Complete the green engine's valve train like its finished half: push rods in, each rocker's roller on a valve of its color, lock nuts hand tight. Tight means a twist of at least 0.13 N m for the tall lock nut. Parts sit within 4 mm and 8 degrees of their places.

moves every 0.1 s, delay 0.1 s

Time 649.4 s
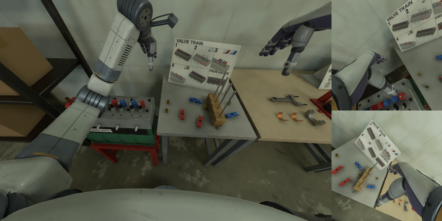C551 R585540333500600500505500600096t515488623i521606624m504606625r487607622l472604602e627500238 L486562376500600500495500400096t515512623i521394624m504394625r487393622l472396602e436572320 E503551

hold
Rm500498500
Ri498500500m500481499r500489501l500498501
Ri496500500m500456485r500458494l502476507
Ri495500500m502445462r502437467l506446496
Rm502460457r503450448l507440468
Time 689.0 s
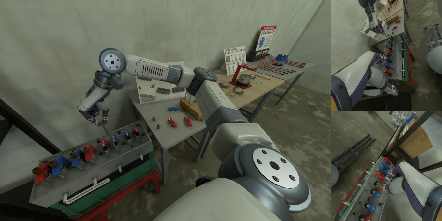C541 R442573321500600500415500447000t515538625i516556626m507544564r490542557l478541552e537550354 L390557252500600500451500413096t515512623i521394624m504394625r487393622l472396602e374567176 E460540

hold
hold
R501509502
R503518504501500501500
R503527503504499503500
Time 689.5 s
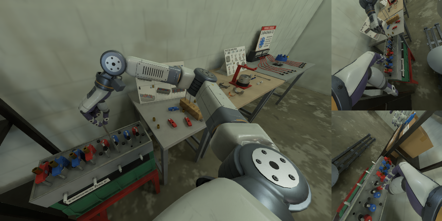C541 R443578322499600501415500447000t515537625i516556626m507544564r490542557l478541552e538552354 L390557252500600500451500413096t515512623i521394624m504394625r487393622l472396602e374567176 E460540

R503532501507500505500
R502538499510500506500
R502543498513500507500e516514500
R502544497514500509500
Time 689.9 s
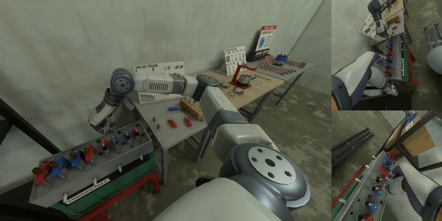C541 R443593322491599515415500447000t515537625i516556626m507544564r490542557l478541552e543558354 L390557252500600500451500413096t515512623i521394624m504394625r487393622l472396602e374567176 E460540

R502545497514500509500
R502543497513500508500
R501539498511500507500
R501529498508500505500
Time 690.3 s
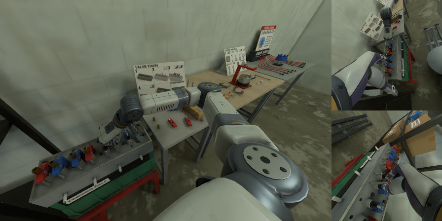C541 R443611322480592532415500447000t515537625i516556626m507544564r490542557l478541552e548567353 L390557252500600500451500413096t515512623i521394624m504394625r487393622l472396602e374567176 E460540

R501520499504500503500
R500513500
R500511500
R500507500
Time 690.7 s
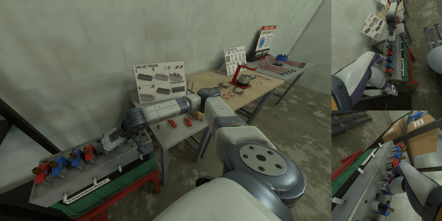C541 R444617322478591535415500447000t515537625i516556626m507544564r490542557l478541552e549571352 L390557252500600500451500413096t515512623i521394624m504394625r487393622l472396602e374567176 E460540

R500504500
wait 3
R500501500
hold
hold
Rt501504499i501496499
R500501501501499500500t501500500i500499500
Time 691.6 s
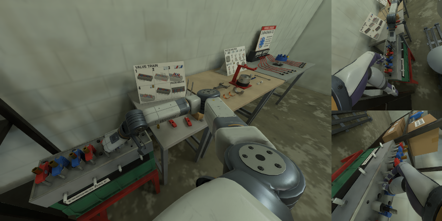C541 R444618322478591536415500447000t515537625i516556626m507544564r490542557l478541552e549572352 L390557252500600500451500413096t515512623i521394624m504394625r487393622l472396602e374567177 E460540

Rt500498500i500502500
R499499501t500496500i499504500
R499491500t500493499i499508499m500500502r500500502l500500502
R500481500t500494500r500498503l500500503
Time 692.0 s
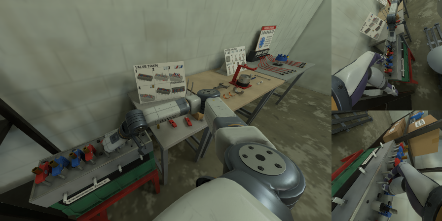C541 R443617322477590536415500447004t515533625i516560626m507544564r490542558l478541553e549571352 L390557252500600500451500413096t515512623i521394624m504394625r487393622l472396602e374567176 E460540

R501470500499501500500t500497500i499504500m500499507r500499506l500500503e499481503
R503461502t500498500i500502500m500500505l501498503
R511457510497503499500m499500504r500500504l501498503
R520459520493506498500m499500502l501499503
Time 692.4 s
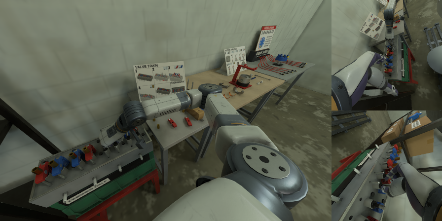C541 R446602324478591535414499448010t515529624i515565625m507544570r490540564l479539557e551562353 L390557252500600500451500413096t515512623i521394624m504394625r487393622l472396602e374567177 E460540

R528463528490508498500m500500502r500500502l500500502
R532467532490508497500m500500502
R533468533490509497500m500500502
R533469533489510496500m500500502
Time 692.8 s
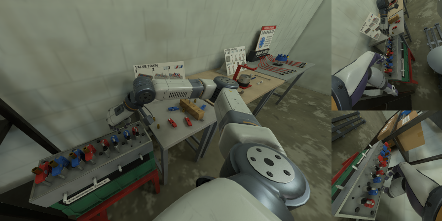C541 R458587336485596523409496460010t515529624i515565625m506543573r490540566l479539559e566556351 L390557252500600500451500413096t515512623i521394624m504394625r487393622l472396602e374567176 E460540

R533470533489510496500
R533470533490509496500
R534471534491510496500e520489491
R535474534492510495500
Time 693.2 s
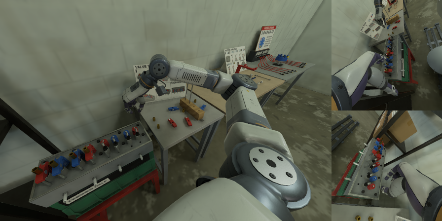C541 R473575349493599510404496474010t515529624i515565625m506543574r490540566l479539559e576552347 L390557252500600500451500413096t515512623i521394624m504394625r487393622l472396602e374567176 E460540

R537477535493511496500
R538481536494511497500
R539486537496511497500
R539490537497511497500
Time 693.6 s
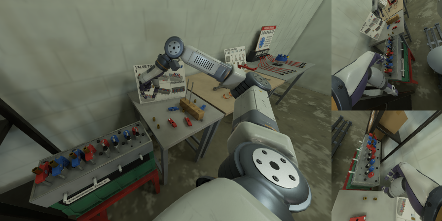C541 R489567365498600502401498490010t515529624i515565625m506543574r490540566l479539559e584551343 L390557252500600500451500413096t515512623i521394624m504394625r487393622l472396602e374567176 E460540

R540494537498512498500
R541496538499512499500
R541499537500512500500
R541500537500512500500
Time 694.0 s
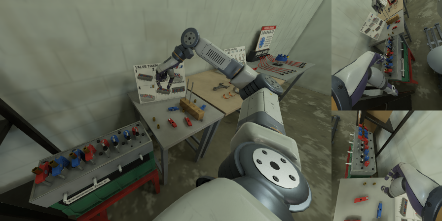C541 R507565380499600500400499507010t515529624i515565625m506543574r490540566l479539559e591551339 L390557252500600500451500413096t515512623i521394624m504394625r487393622l472396602e374567176 E460540

R541500537500512499500
R540500537501511499500e507497493
R540501538501511499500
R541500537500512500500
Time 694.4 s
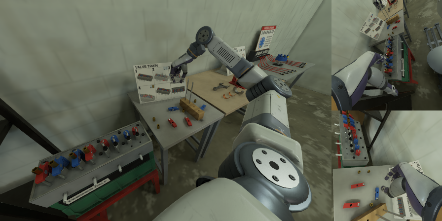C541 R522564394500600500402500522010t515529624i515565625m506543574r490540566l479539559e594551336 L390557252500600500451500413096t515512623i521394624m504394625r487393622l472396602e374567177 E460540

R541500537500512500500
R539501536501511500500
R534506531501510499500
R527512525500508499500
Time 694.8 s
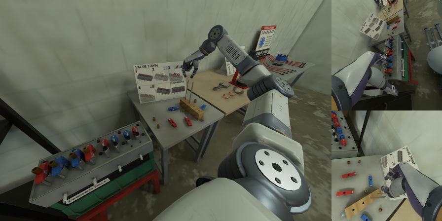C541 R539565410499600500408499538010t515529624i515565625m506543574r490540566l479539559e593551337 L390557252500600500451500413096t515512623i521394624m504394625r487393622l472396602e374567177 E460540

R516516515500505499500
R506517507
R502512502
R500506500
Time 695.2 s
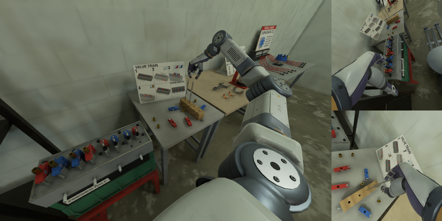C541 R545571416500600499410500544010t515529624i515565625m506543574r490540566l479539559e593552337 L390557252500600500451500413096t515512623i521394624m504394625r487393622l472396602e374567177 E460540

R500502500
R500501500
hold
R500501500
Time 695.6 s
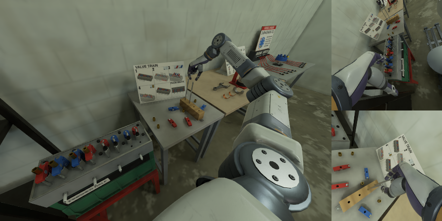C541 R545572416500600500410500544010t515529624i515565625m506543574r490540566l479539559e594552336 L390557252500600500451500413096t515512623i521394624m504394625r487393622l472396602e374567177 E460540

hold
hold
hold
R500508500
R499516500
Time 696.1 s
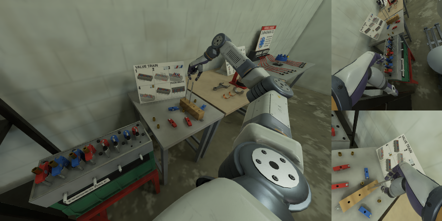C541 R545574416500600500410500544010t515529624i515565625m506543574r490540566l479539559e594552336 L390557252500600500451500413096t515512623i521394624m504394625r487393622l472396602e374567177 E460540

R499518500
R500515500
R500508500
hold
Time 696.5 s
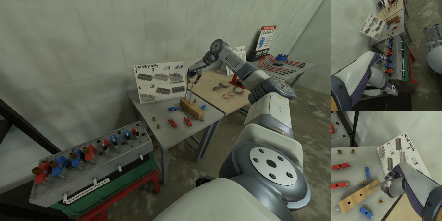C541 R545580416500600500410500544010t515529624i515565625m506543574r490540566l479539559e596553335 L390557252500600500451500413096t515512623i521394624m504394625r487393622l472396602e374567177 E460540

R500500500
Rt500505500i500496500
hold
Ri500496500
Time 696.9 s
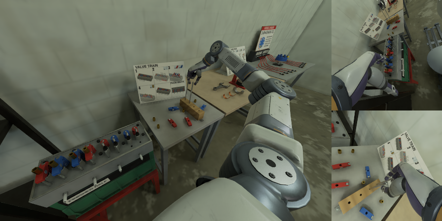C541 R545580416500600500410500544005t515532624i515562625m506543574r490540566l479539559e596553335 L390557252500600500451500413096t515512623i521394624m504394625r487393622l472396602e374567177 E460540

Rt500504500i500496500
Rt500504500i500496500
Rt500504500i501495500
Rt500504500i501495500
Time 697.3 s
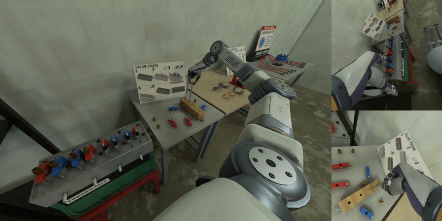C541 R545580416500600500410500544000t515537625i516557626m506543574r490540566l479539559e596553335 L390557252500600500451500413096t515512623i521394624m504394625r487393622l472396602e374567177 E460540

hold
Rt500504498i500496498m500500499
Rt501507497i501494497m500500497r500500497l500500497
Rl501500497
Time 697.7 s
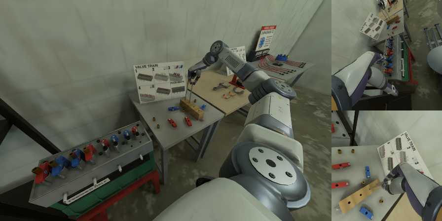C541 R545580416500600500410500544000t515538624i516556625m506544572r490540564l478539558e596553335 L390557252500600500451500413096t515512623i521394624m504394625r487393622l472396602e374567177 E460540

Rt501508498i501493498m500500497r500500497
Rm500500497r500500497l501501498
Rm500500497l500500498
Rm500500497r500500497l500500498
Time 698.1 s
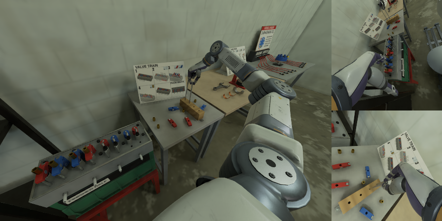C541 R545580416500600500410500544000t515538624i516556625m506544569r490540561l479540555e596553335 L390557252500600500451500413096t515512623i521394624m504394625r487393622l472396602e374567177 E460540

Rm500500497r500500497l500500498
R500499500
R500498500m500500497r499501498l500501499
R500496500
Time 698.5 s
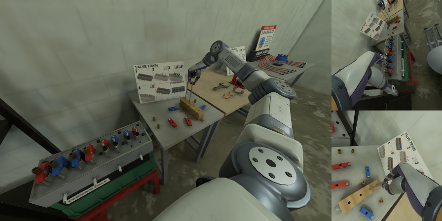C541 R545580416500600500410500544000t515538624i516556625m507544566r490541558l479540553e595553335 L390557252500600500451500413096t515512623i521394624m504394625r487393622l472396602e374567177 E460540

R501492500
R501486500m500501499r500502499l500501499
R501480501
R501473501
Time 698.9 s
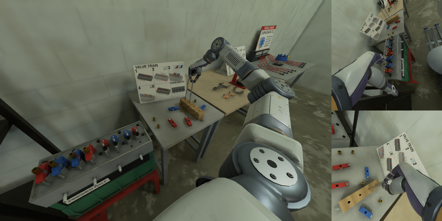C541 R545573416500600500410500544000t515538624i516556625m507545564r490543557l478542552e594552336 L390557252500600500451500413096t515512623i521394624m504394625r487393622l472396602e374567177 E460540

R500466500e490490506
R499459498e489486506
R496457496500499500500
R493459493500498500500
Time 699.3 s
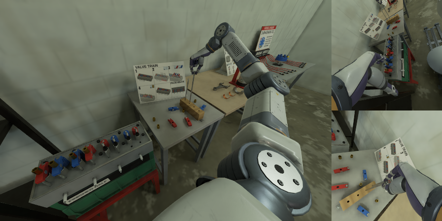C541 R545558415500600500410500543000t515538624i516556625m507545564r490543557l478542552e589548339 L390557252500600500451500413096t515512623i521394624m504394625r487393622l472396602e374567177 E460540

R488462489500496500500
R482470483500494500500
R476477477500492499500
R470485472500491499500
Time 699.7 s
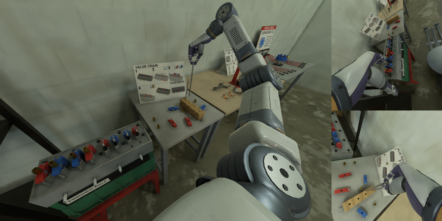C541 R536544407500600500406500534000t515538624i516556625m507545564r490543557l478542552e585544342 L390557252500600500451500413096t515512623i521394624m504394625r487393622l472396602e374567176 E460540

R466492468500489500500
R463498465500488501500
R461500463499487501500
R460502462499487500500e498500501
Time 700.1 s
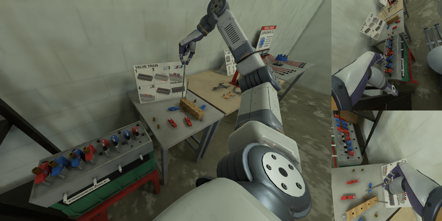C541 R523543394500600501402500520000t515538624i516556625m507545564r490543557l478542552e585545342 L390557252500600500451500413096t515512623i521394624m504394625r487393622l472396602e374567176 E460540

R459503461499487500500
R458503461500487500500
R458503461499486501500
R459503462499486501500
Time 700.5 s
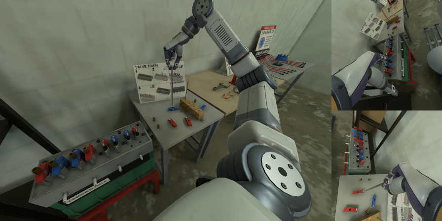C541 R503544375500600500400500498000t515538624i516556625m507545564r490543557l478542552e582545344 L390557252500600500451500413096t515512623i521394624m504394625r487393622l472396602e374567177 E460540

R459503462500487501500
R459503461500487500500e482496508
R459502461499487500500e478495509
R459502461499487500500e473495510
